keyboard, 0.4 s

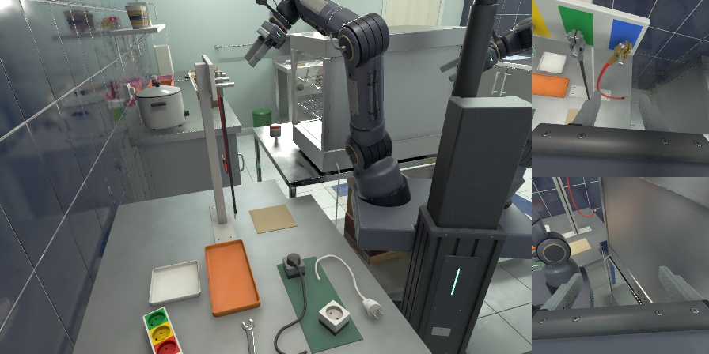R 593 212 1096, -84 49 23, 22 -7 97, 110. L -54 127 1049, -69 72 -7, -25 -15 96, 55. Base. Camera 650, -3 46 89, 100 6 0

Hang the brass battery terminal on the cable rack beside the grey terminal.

esc
